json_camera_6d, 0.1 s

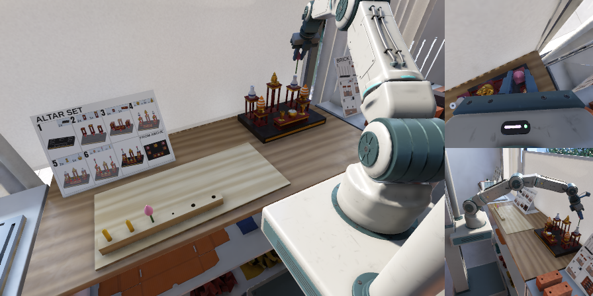R 364 -436 1052, 1 41 91, 100 -10 3, 23. Base. Camera 587, -6 -80 -60
{"arm": {"position": [0.364, -0.436, 1.052], "rotation": [-0.099, -0.907, 0.409, 0.995, -0.095, 0.030], "gripper": 0.023}, "base": [0.000, 0.000, 0.000]}

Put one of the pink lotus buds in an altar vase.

{"arm": {"position": [0.363, -0.433, 1.054], "rotation": [-0.099, -0.907, 0.409, 0.995, -0.095, 0.030], "gripper": 0.022}, "base": [0.000, 0.000, 0.000]}
